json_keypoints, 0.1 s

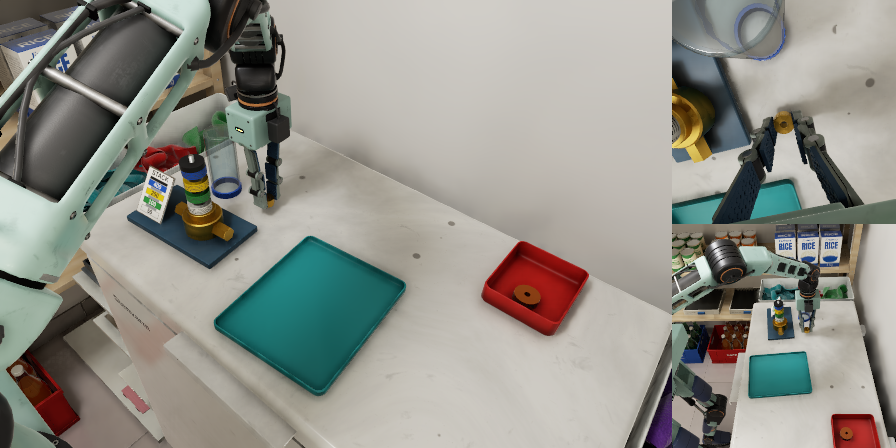R 573 288 45, 0 -1 -100, 100 10 0, 23. Base. Camera 97 -269 605, 58 48 -66, 65 -76 3
{"arm": {"points": [573.5, 289.1, 164.6, 552.0, 285.7, 44.6, 594.8, 289.8, 44.5]}, "base": [0.0, 0.0, 0.000]}

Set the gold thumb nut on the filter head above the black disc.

{"arm": {"points": [570.8, 289.1, 211.8, 556.0, 281.9, 91.8, 586.7, 294.2, 91.8]}, "base": [-0.1, 0.1, 0.000]}
